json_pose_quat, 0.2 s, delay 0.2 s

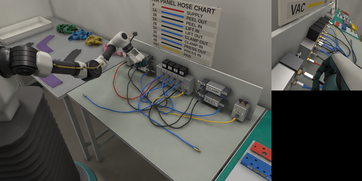R 430 -667 109, 16 -18 -97, -74 -68 1, 0, tips 18 36 106, 19 51 108, 7 45 63, -10 43 56, -22 42 51. Base. Camera -731 -612 854, 78 0 -63, -6 -100 -7
{"arm": {"position": [0.430, -0.667, 0.109], "rotation": [0.051, 0.909, -0.400, 0.109], "gripper": 0.000, "thumb": [0.018, 0.036, 0.106], "index": [0.019, 0.051, 0.108], "middle": [0.007, 0.045, 0.063], "ring": [-0.010, 0.043, 0.056], "little": [-0.022, 0.042, 0.051]}, "base": [0.000, 0.000, 0.000]}

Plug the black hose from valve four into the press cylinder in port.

{"arm": {"position": [0.440, -0.680, 0.111], "rotation": [0.047, 0.907, -0.403, 0.112], "thumb": [0.021, 0.061, 0.089], "index": [0.025, 0.028, 0.088], "little": [-0.021, 0.042, 0.051]}}
